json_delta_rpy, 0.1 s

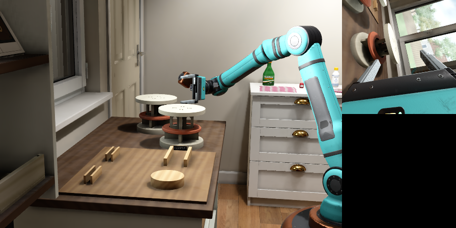R 825 -124 174, 47 88 0, 0 0 100, 110. Camera -46 1871 515, 42 -89 -21, -90 -43 1

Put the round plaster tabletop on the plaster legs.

{"arm": {"position": {"x": -3.6, "y": -5.4, "z": 7.1}}}
